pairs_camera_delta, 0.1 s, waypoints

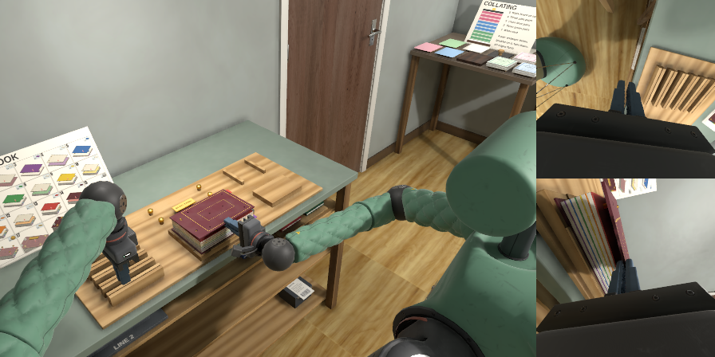R -117 133 1302, -69 -34 63, -5 -85 -52, 4. L -324 220 977, 0 82 57, -70 -41 59, 6. Base. Camera 1733, -1 -83 -56

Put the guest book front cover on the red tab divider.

R: position x=+1 y=+0 z=+0 rotation rx=+0.8 ry=+0.0 rz=+0.2 grip=+5 | L: position x=-1 y=+1 z=+0 rotation rx=+0.6 ry=-0.4 rz=+0.5 grip=+1 | base forward=+0 left=+0 turn_left=+0.0
